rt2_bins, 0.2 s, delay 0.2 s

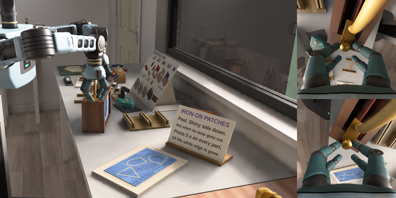R 419 -124 165, 0 0 -100, 85 53 0, 26, tips 19 -21 131, 19 21 131, -19 20 130, -19 -20 130. L 409 124 165, 0 0 -100, -96 -29 0, 27, tips 19 21 131, 19 -22 131, -19 -20 130, -19 20 130. Base. Camera 598 -1445 603, 3 95 -32, 100 -2 3

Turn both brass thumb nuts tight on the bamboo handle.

0 128 128 127 128 128 129 195 128 128 128 128 128 128 128 128 128 128 128 128 128 128 128 128 128 128 195 128 128 128 128 128 128 128 128 128 128 128 128 128 128 128
